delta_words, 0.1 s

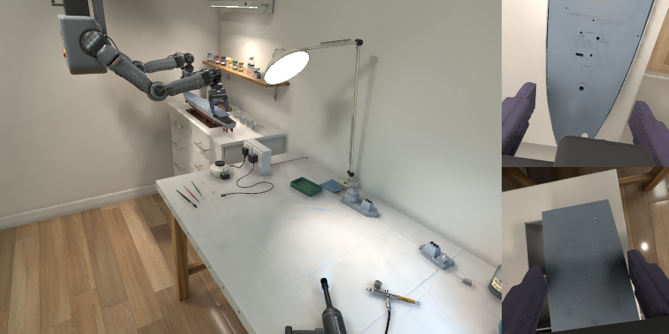R -157 530 1815, 19 93 -31, -86 0 -52, 80. L -424 523 2335, 0 100 0, -86 0 -51, 94. Base. Camera 1496, 2 44 90, 100 -5 0

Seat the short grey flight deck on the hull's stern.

R right 2 down 3 near 2 tipaway 0 close 4 L right 1 down 1 away 3 tipaway 0 B500500500
